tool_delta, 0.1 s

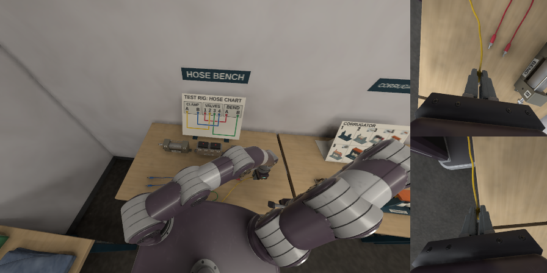R 369 770 118, 1 100 1, 4 -1 100, 10. L 299 789 322, 0 100 1, -8 -1 100, 11. Base. Camera 899, 0 78 62, 100 0 0

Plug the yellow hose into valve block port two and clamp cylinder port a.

R499501500500500500490 L501501481501501500490 B500500500
